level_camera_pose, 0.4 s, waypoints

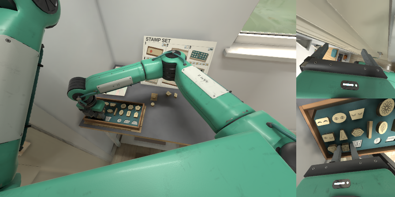R -258 502 271, 0 100 0, 99 0 -15, 29. L -328 -228 40, -66 53 -54, 1 72 70, 110. Base. Head -12 52. Camera 539, 0 79 61, 100 0 0
R435625318500600500599500485029 L418443260434553446501572570110 B500500500 E500500

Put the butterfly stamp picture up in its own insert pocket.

R435619318 L418443260434553446501572569110
